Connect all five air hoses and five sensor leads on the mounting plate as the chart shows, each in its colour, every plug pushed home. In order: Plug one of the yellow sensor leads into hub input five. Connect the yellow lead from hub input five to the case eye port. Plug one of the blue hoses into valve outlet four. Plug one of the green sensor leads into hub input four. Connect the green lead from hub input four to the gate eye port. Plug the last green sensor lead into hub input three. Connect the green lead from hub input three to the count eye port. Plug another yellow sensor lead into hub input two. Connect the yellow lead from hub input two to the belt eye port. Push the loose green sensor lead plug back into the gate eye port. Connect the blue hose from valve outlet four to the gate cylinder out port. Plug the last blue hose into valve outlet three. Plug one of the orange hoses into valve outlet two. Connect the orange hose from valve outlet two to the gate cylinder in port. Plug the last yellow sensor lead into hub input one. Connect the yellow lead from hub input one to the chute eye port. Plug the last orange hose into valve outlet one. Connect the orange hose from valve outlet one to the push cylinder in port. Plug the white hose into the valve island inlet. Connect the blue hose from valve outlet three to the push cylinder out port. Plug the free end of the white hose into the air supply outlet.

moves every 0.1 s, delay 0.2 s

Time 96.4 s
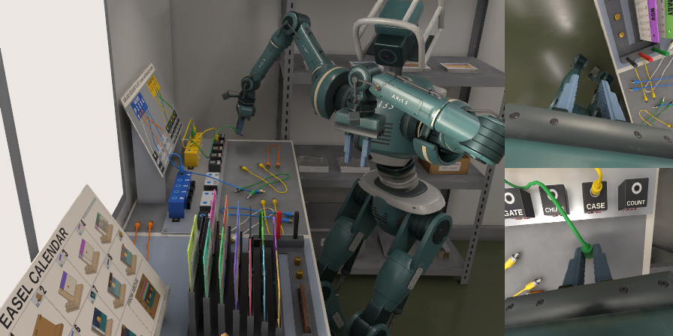C524 R489678732473596506488490599014e541565709 L569624535500600500418500558032e625589488

R481490460496503528500
R482496464495503529500
R483502470495503530500
R484512481495502527500
R485519490495501523500
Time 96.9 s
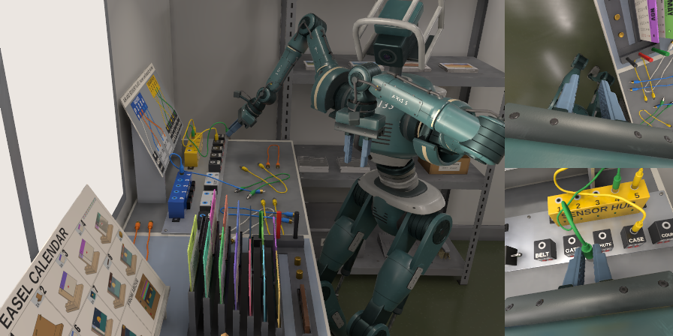C524 R479673711428569503499494600014e557569718 L569624535500600500418500558032e625589488

R481519495497500514500
R478514498
R482508500
R487503500
hold
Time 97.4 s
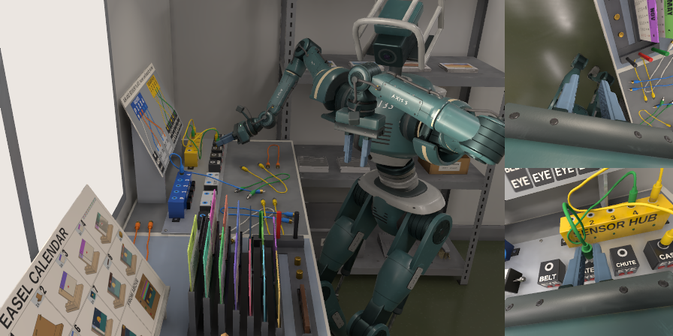C524 R469681707412547501501500600014e556593729 L569624535500600500418500558032e625589488

R498500501
hold
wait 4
R501500500
hold
hold
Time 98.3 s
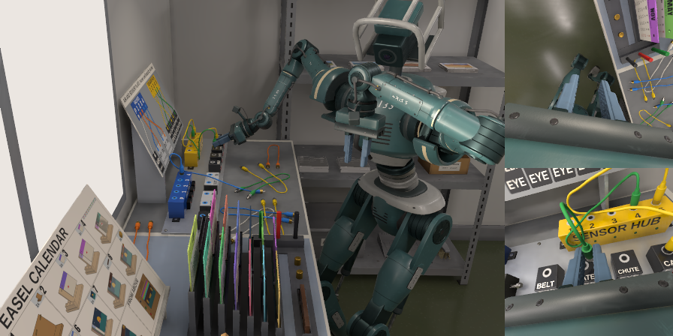C524 R467681707412547501501500600014e553594728 L569624535500600500418500558032e625589488

hold
R499500499
R499500497
R498500495
R498500494
R498500495500500499500
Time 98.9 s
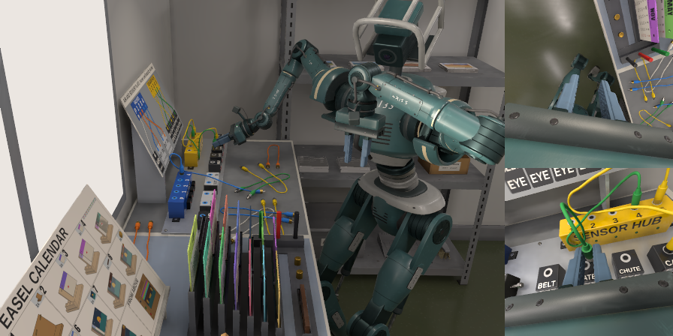C524 R467681706412547501501500600014e553594728 L569624535500600500418500558032e625589488

R498500496
hold
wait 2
R500501499
R501503497499500499500
R501504497
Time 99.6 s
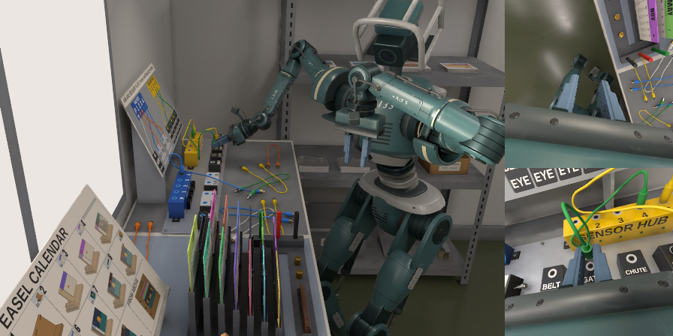C524 R466681704412548501501500600014e551594728 L569624535500600500418500558032e625589488

R501504497500500499500
R501505498
R501505499
R500505500
R499505500
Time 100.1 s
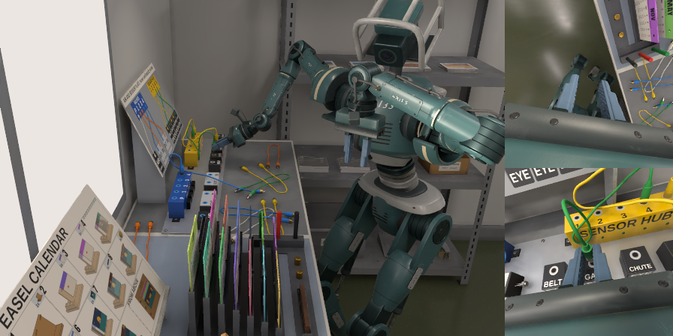C524 R467683703413549501501500600014e550595728 L569624535500600500418500558032e625589488

R500505500
R500505500
R499507500500500499500
R500508500
R500509500
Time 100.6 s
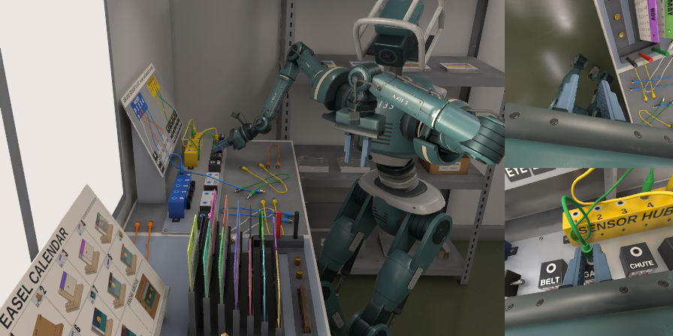C524 R467686703413549501501500600014e548597727 L569624535500600500418500558032e625589488

R500509499
R500510499
R501512499
R501512499
R501513499
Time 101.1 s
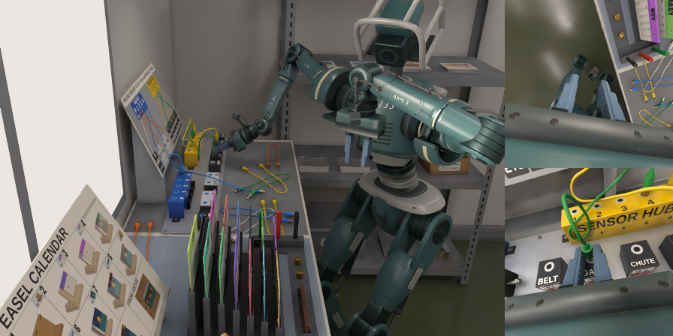C524 R467688703412548501501500600014e547598727 L569624535500600500418500558032e625589488

R501515499
R501517499
R501518499
R498502501500500499500
hold
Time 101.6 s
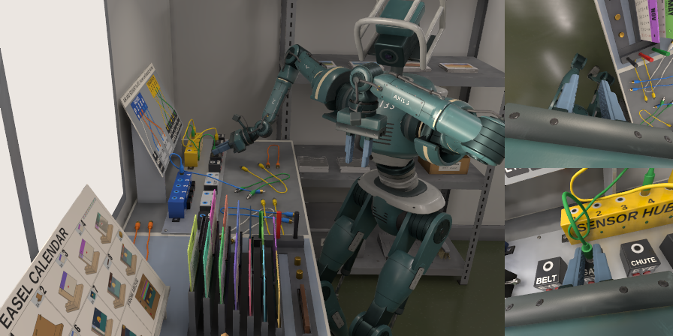C524 R467688703411546502502499600014e546599727 L570624535500600500418500558032e625589488

hold
hold
hold
hold
R499502501500500500513
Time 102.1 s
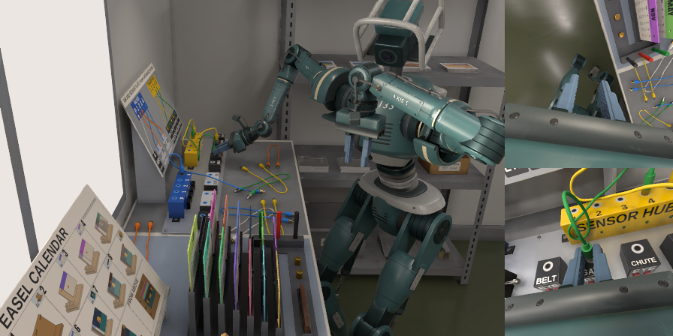C524 R467688703411546501501500600014e546599727 L569624535500600500418500558032e625589488

R499501501
hold
R500497500
R503492499
R507485500
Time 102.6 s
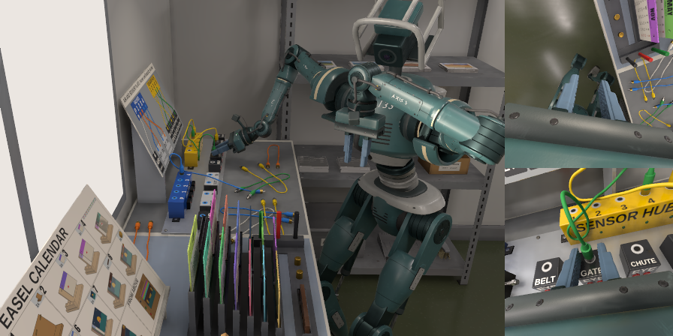C524 R466688703411546501501500600027e546599727 L569624535500600500418500558032e625589488

R515473501
R523464500
R534464499
R542469499500500500505
R544473500
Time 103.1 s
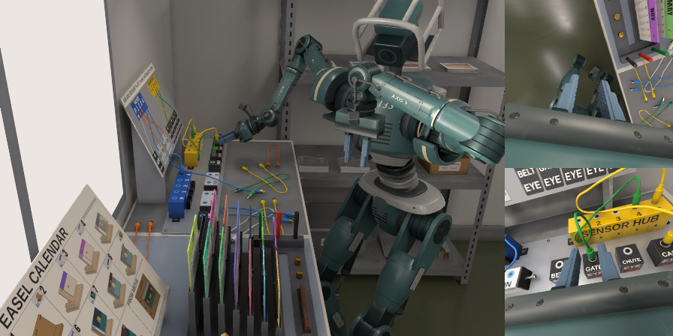C524 R475675703411546502502500600027e556590728 L569624535500600500418500558032e625589488

R542476500
R532482500
R520489500e517484489
R509496500e502489493
R502499500e499496498
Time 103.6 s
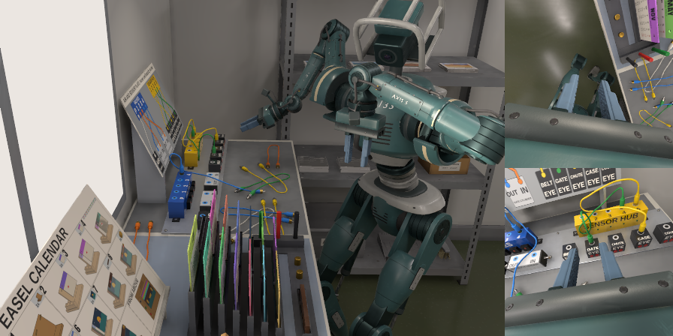C524 R495662703411546502502500600032e579575722 L569624535500600500418500558032e625589488

R500500500
hold
hold
B501503498
B504507494
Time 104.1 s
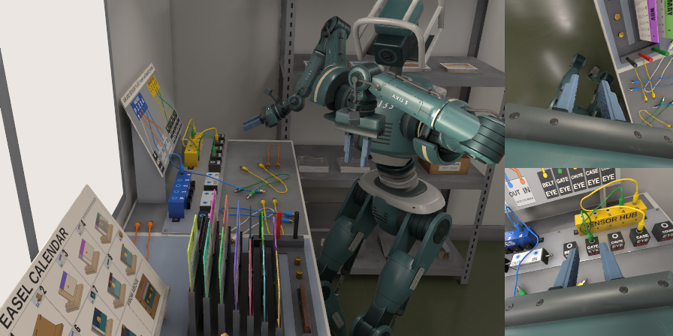C524 R497661703411546502502500600032e580572721 L569624535500600500418500558032e625589488

B507513490
B510518487
B512522483
B514526480
B516529477
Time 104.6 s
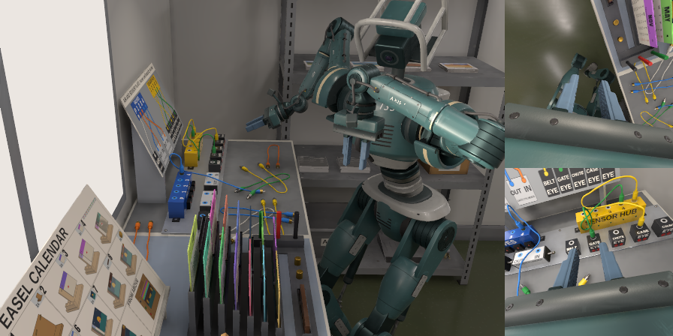C524 R500661699411546504505500600032e583572716 L567624530500600500420500561032e622589482

B518532475
B519534473
B519535473
B519536473
B520536472
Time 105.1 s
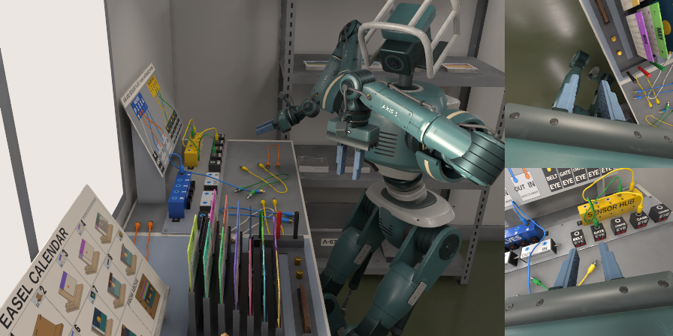C524 R510661690412546513514500599032e594572700 L561624515500600500426500568032e612589463

B519535473
B518533474
B517530476
B515527479
B513524481
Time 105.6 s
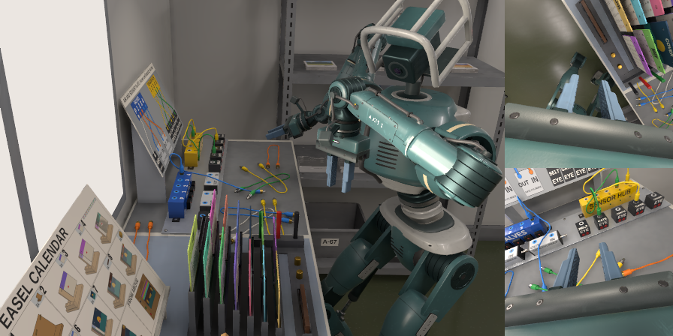C524 R520661679414546522524500597032e605572679 L553624499500600500434500575032e598589442

B510520485
B508515488
B505510492
hold
hold
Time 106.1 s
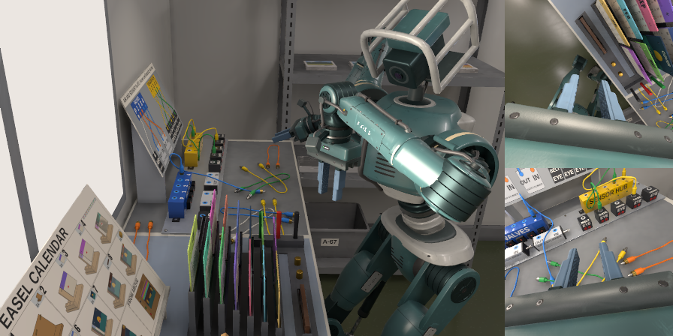C524 R525661672415546527530500595032e610572666 L547624491500600500438500579032e588589430

hold
hold
hold
hold
Re487493500
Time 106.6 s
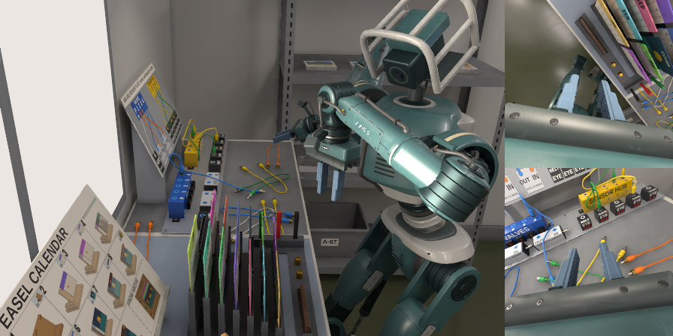C524 R526661672415546527530500595032e611572665 L547624491500600500439500579032e587589429

Re476487500
Re472487500
Re472488500
Re472489499
Re477492499
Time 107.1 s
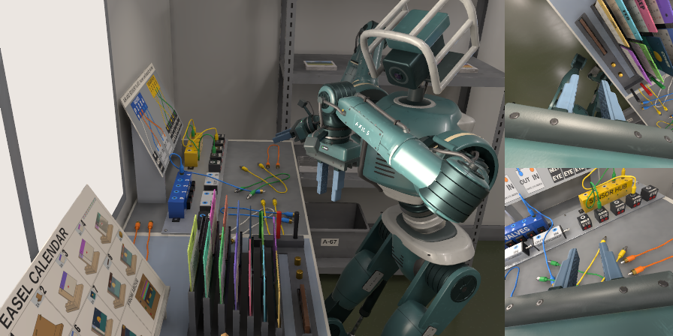C524 R526661672416546527531500595032e603567665 L547624491500600500439500579032e587589429

R499501499
hold
R500500500
hold
hold
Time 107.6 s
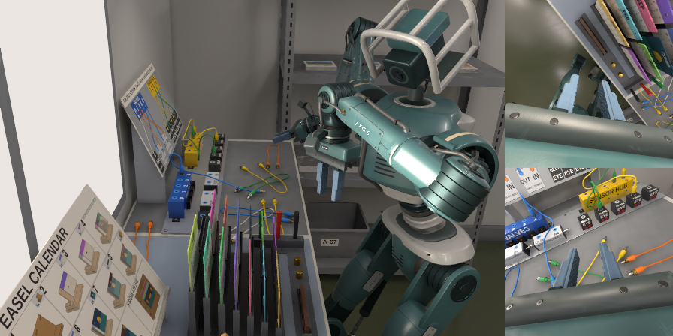C524 R525661672415546527531500595032e593564665 L547624491500600500439500579032e587589429

R500500500495501500500
R500501498488502500500
R497502494480503499500
R494503489474505498500
R490504483469507497500
R486505478467508496500
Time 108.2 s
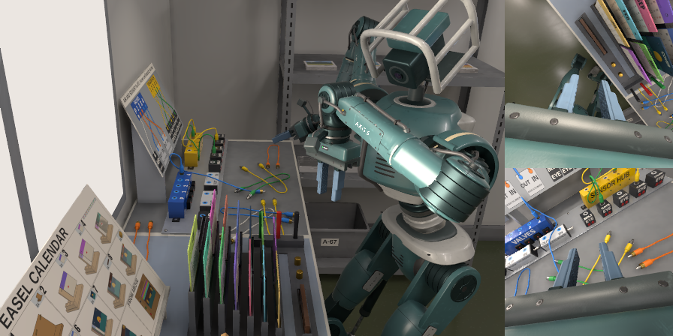C524 R525662670416551521533516593032e597564664 L547624491500600500439500579032e587589429

R484506474466509495500e509511506
R483507472467509493500
R482509472468510491500
R482511471468511490500
R482514471469511488500
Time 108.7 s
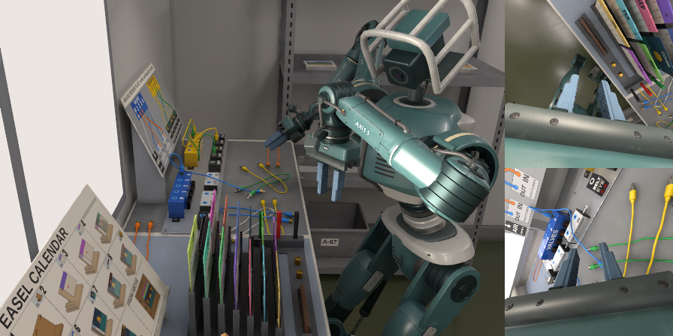C524 R517665658423564498549562562032e602568666 L547624491500600500439500579032e587589429

R483515472470512487500
R484517473471513485500
R485518474472512484500
R488517477473513483500
R490515481474513481500
